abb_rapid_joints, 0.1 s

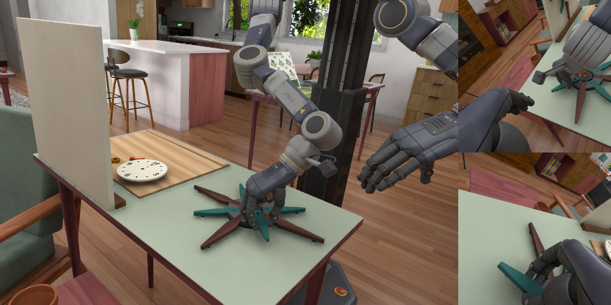R joints -37 61 -77 30 28 -83 113, 490 149 814, 0 0 -100, 80 -60 -1, 16, tips 15 31 124, 24 62 125, 6 61 125, -10 42 56, -22 42 51. L joints 85 59 -72 85 93 -86 -41, 420 370 984, -16 -20 -97, -77 64 0, 96, tips 15 12 123, 21 -106 124, 4 -106 125, -13 -107 122, -28 -104 102. Torso joints 643. Base. Camera 1006 496 1217, -70 -62 -37, -68 73 6
T_ROB_R: MoveAbsJ [-37.3,60.7,-77.0,29.6,28.4,-83.2,113.2], vmax, fine, tool0;
T_ROB_R: g_MoveTo 15.7;
T_ROB_R: Set_thumb [14.8,30.6,124.1];
T_ROB_R: Set_index [23.6,61.8,125.3];
T_ROB_R: Set_middle [5.9,60.9,125.3];
T_ROB_R: Set_ring [-10.0,42.4,56.2];
T_ROB_R: Set_little [-21.8,41.5,51.1];
T_ROB_L: MoveAbsJ [84.8,59.0,-71.5,85.0,92.7,-86.3,-40.7], vmax, fine, tool0;
T_ROB_L: g_MoveTo 96.0;
T_ROB_L: Set_thumb [15.1,12.0,123.1];
T_ROB_L: Set_index [21.1,-105.7,124.2];
T_ROB_L: Set_middle [4.0,-106.2,125.3];
T_ROB_L: Set_ring [-12.5,-106.9,121.5];
T_ROB_L: Set_little [-28.1,-104.4,102.2];
Set_torso [643.5];
Set_base [0.0,0.0,0.0];

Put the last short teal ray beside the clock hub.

T_ROB_R: MoveAbsJ [-39.2,60.4,-78.5,27.8,26.7,-83.2,113.5], vmax, fine, tool0;
T_ROB_R: g_MoveTo 0.8;
T_ROB_R: Set_thumb [15.3,43.8,120.1];
T_ROB_R: Set_index [22.6,56.1,123.6];
T_ROB_R: Set_middle [6.3,54.3,122.1];
T_ROB_R: Set_ring [-10.1,42.7,56.1];
T_ROB_R: Set_little [-21.4,41.5,51.0];
T_ROB_L: MoveAbsJ [84.9,59.0,-71.5,84.9,92.7,-86.4,-40.8], vmax, fine, tool0;
